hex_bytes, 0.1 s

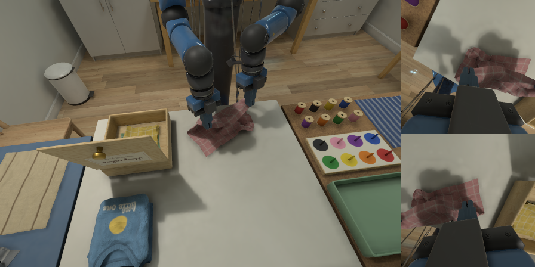R 3 499 397, 9 98 -15, -85 0 -53, 2. L 164 498 498, 10 98 -15, -85 0 -53, 2. Base. Camera 609, -3 81 58, 100 4 0

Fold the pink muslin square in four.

85E7C389F8017BA800F2A8687FC89F8057B8802F85800800800
